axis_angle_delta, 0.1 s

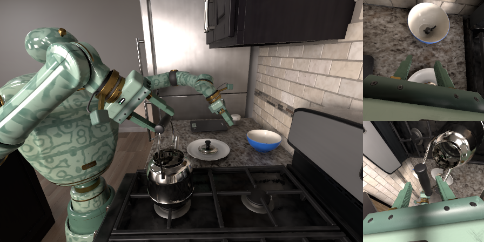R 581 95 1210, 24 70 -67, -60 -43 -67, 55. L 514 540 1055, 47 33 -82, 57 -82 0, 51. Camera 919 -151 1362, -68 64 -36, 70 72 -5

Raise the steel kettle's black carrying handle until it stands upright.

right position: -0.9 -2.7 2.8; rotation: -0.14 0.65 0.75 0.2
left position: 0.0 0.0 0.0
